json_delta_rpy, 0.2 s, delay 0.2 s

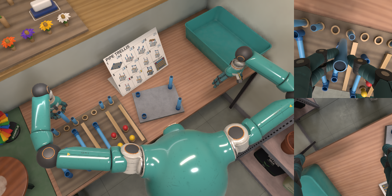R 375 -342 1099, 0 0 -100, 0 100 0, 126, tips 0 -75 146, 12 74 147, -12 74 147. L 380 589 1055, 0 1 -100, 57 -82 -1, 12, tips 0 14 145, 12 -14 146, -12 -16 146. Base. Camera -183 181 2093, 48 -6 -88, -17 -98 -3

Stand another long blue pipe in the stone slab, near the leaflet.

{"left": {"position": {"x": 3.6, "y": -46.0, "z": -5.9}, "grip": 0.00, "thumb": {"thumb_x": 0.0, "thumb_y": -2.5, "thumb_z": -2.0}, "index": {"index_x": 0.0, "index_y": 2.5, "index_z": -0.8}, "middle": {"middle_x": 0.0, "middle_y": 2.2, "middle_z": -1.0}}}
